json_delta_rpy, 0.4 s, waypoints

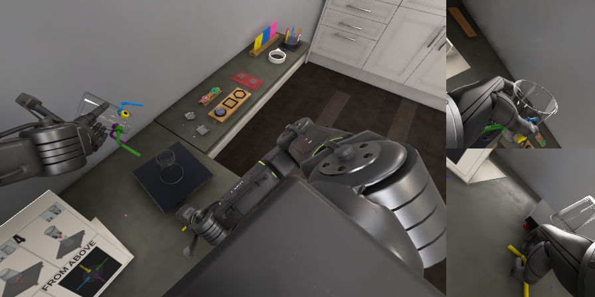R 334 -102 -3, 0 0 -100, 99 12 0, 9, tips 14 24 90, 15 55 91, 5 36 63, -8 34 55, -18 33 50. L 562 -65 335, 59 -77 -23, -41 -54 74, 57, tips 14 -1 105, 18 -70 106, 3 -70 106, -10 -67 103, -23 -69 92. Base. Head -41 54. Camera 108 -49 701, 44 -38 -81, -66 -75 0

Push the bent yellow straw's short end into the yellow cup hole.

{"right": {"position": {"x": -0.2, "y": 0.1, "z": -1.5}, "rotation": {"roll": 0.0, "pitch": 0.1, "yaw": 0.0}, "grip": 0.03, "thumb": {"thumb_x": 0.0, "thumb_y": 5.0, "thumb_z": -0.1}, "index": {"index_x": 0.0, "index_y": -3.9, "index_z": 0.9}, "middle": {"middle_x": -0.1, "middle_y": -0.1, "middle_z": -0.5}, "ring": {"ring_x": -0.1, "ring_y": 0.0, "ring_z": 0.0}, "little": {"little_x": 0.3, "little_y": 0.1, "little_z": -0.3}}, "left": {"position": {"x": 0.2, "y": -0.1, "z": -0.3}, "rotation": {"roll": 0.5, "pitch": -0.4, "yaw": -0.2}, "grip": 0.52, "thumb": {"thumb_x": 1.9, "thumb_y": -41.0, "thumb_z": -6.1}, "index": {"index_x": -0.7, "index_y": 23.6, "index_z": -4.6}, "middle": {"middle_x": -0.5, "middle_y": 10.7, "middle_z": -2.0}, "ring": {"ring_x": -0.2, "ring_y": 4.4, "ring_z": -0.7}, "little": {"little_x": 0.0, "little_y": -0.1, "little_z": 0.0}}, "base": {"forward": 0.0, "left": -0.1, "turn_left": 0.0}, "head": {"pan": 0.1, "tilt": -0.1}}
